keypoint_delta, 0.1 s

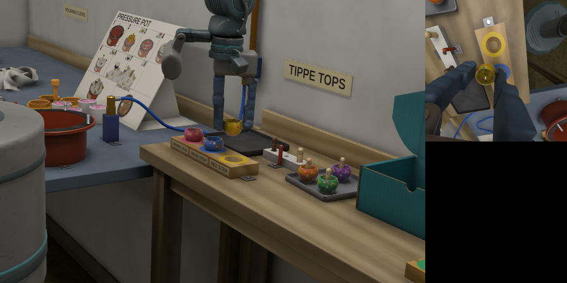R 37 358 1373, -1 100 0, -100 -1 -5, 40. Camera 442, 1 28 96, 100 -5 0

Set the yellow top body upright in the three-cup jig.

R503509461491500497510500498
